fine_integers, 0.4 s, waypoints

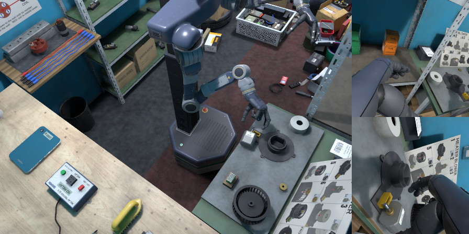R 422 -235 997, 9 -65 -76, 99 1 11, 81, tips 15 -1 125, 23 95 125, 6 95 125, -10 40 66, -21 39 59. L 437 216 1155, -7 -82 -57, -100 9 0, 96, tips 15 12 123, 21 -106 124, 4 -106 125, -13 -107 122, -28 -104 102. Base. Camera 582 -936 2060, -38 43 -82, 84 54 -10
42223,-23550,99697,18013,17553,-5530,8113,1478,-137,12463,2347,9486,12531,650,9466,12518,-992,4001,6572,-2131,3870,5927,43747,21600,115473,15568,-16997,8156,9600,1501,1200,12308,2110,-10567,12423,397,-10620,12530,-1254,-10691,12154,-2814,-10437,10222,0,0,0

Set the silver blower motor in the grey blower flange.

42217,-23915,99016,17634,17772,-5763,8083,1489,-78,12457,2345,9396,12530,648,9375,12518,-998,4005,6580,-2107,3862,5920,43756,21594,115470,15578,-17009,8152,9600,1500,1196,12309,2112,-10563,12425,397,-10616,12531,-1257,-10692,12153,-2816,-10435,10223,-14,-8,-1
